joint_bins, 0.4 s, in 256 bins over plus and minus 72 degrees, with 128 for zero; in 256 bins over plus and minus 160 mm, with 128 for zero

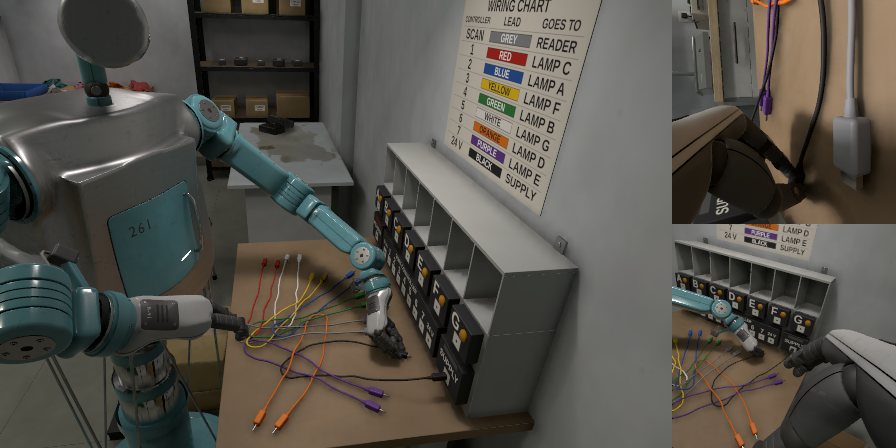R joints 69 83 -64 129 111 -46 10, 362 -199 295, -24 46 -85, 82 57 8, 96, tips 15 -12 123, 21 106 124, 4 106 125. L joints 41 33 -53 70 86 -31 -103, 586 176 15, 67 -2 -74, 2 100 0, 1, tips 15 -35 124, 16 -57 125, 7 -44 65. Torso joints 357. Base. Camera 683 -537 692, -30 84 -46, 93 36 3

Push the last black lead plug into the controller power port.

128 128 128 128 128 128 128 255 128 128 128 128 128 128 128 128 128 131 134 126 141 110 128 156 0 129 125 127 128 132 127 128 127 127 128 128 128 128
